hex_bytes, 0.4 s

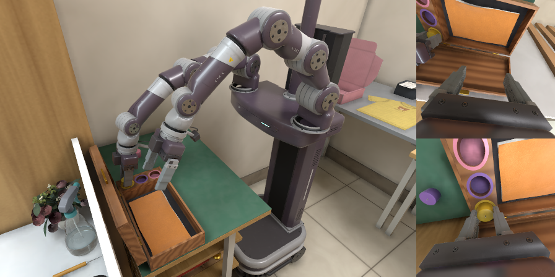R -293 631 690, -17 98 -10, 51 0 -86, 34. L -144 471 533, -40 88 -23, 51 1 -86, 85. Base. Camera 710, 0 55 84, 100 -1 0

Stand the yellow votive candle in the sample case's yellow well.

80B7F9845800800800BD2800800800800800800190800800800
